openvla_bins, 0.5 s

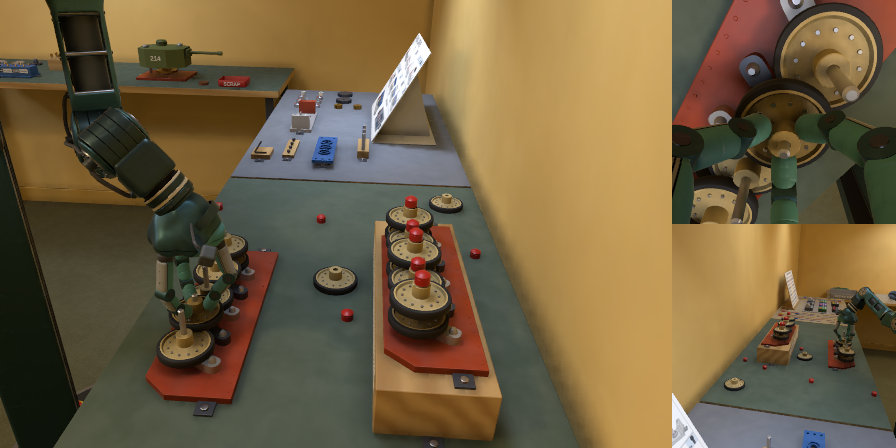R -198 108 737, -2 89 46, -100 -1 -2, 21, tips 0 -19 152, 16 9 153, -16 9 153. Base. Camera 500, 2 -89 -46

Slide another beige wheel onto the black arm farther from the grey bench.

135 126 127 128 120 124 56 128 126 128 132 130 128 125 130 128 128 128 128
